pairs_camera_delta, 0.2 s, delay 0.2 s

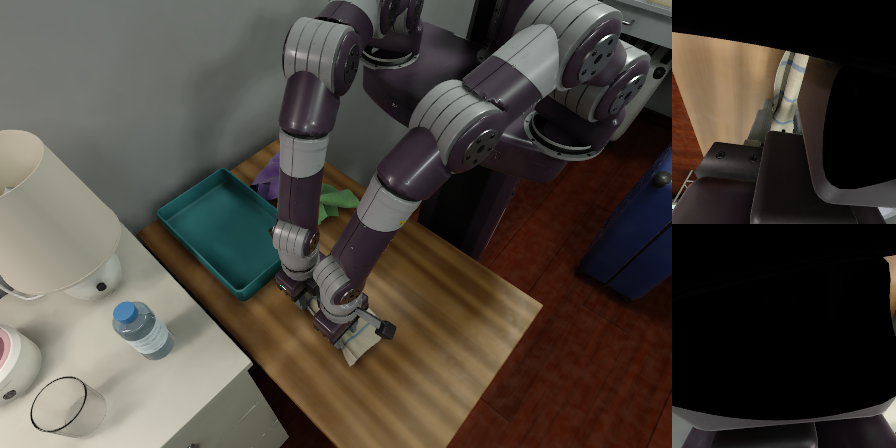R -61 150 843, 2 59 81, -68 60 -42, 32. L 13 214 793, 3 59 81, 68 -60 41, 32. Base. Camera 790, -2 -60 -80

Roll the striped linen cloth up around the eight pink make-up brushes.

R: position x=-2 y=+3 z=-1 rotation rx=-0.6 ry=-0.1 rz=+0.1 grip=-10 | L: position x=-2 y=+3 z=-1 rotation rx=+0.0 ry=-0.1 rz=+0.1 grip=-9 | base forward=+0 left=+0 turn_left=+0.0
